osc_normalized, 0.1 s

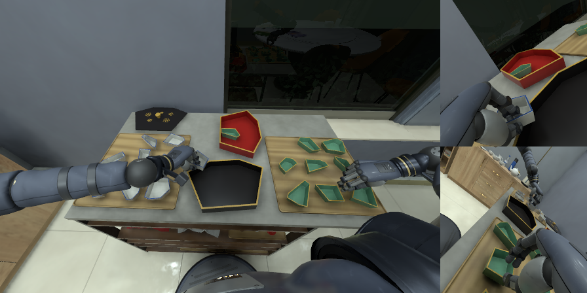R 249 -508 868, 9 29 -95, 29 91 30, 14, tips 15 33 124, 23 61 125, 6 61 126, -10 40 66, -21 39 59. L 475 -22 877, 11 -32 -94, -77 57 -29, 0, tips 15 -40 124, 23 -53 126, 6 -53 125, -10 -42 56, -22 -42 51. Base. Head -16 49. Camera 125 -21 1371, 63 -18 -75, -27 -96 0

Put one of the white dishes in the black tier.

[0.000, 0.000, 0.000, 0.000, 0.000, 0.000, 0.71, 0.000, 0.000, 0.000, 0.000, 0.000, 0.000, 0.000, 0.000, 0.000, 0.000, 0.000, 0.000, 0.000, 0.000, 0.000, -0.054, -0.050, 0.002, 0.004, -0.001, -0.117, 1.00, 0.000, 0.000, 0.000, 0.000, 0.000, 0.000, 0.000, 0.000, 0.000, 0.000, 0.000, 0.000, 0.000, 0.000, 0.000, 0.000, 0.000, 0.000, 0.000, 0.000]
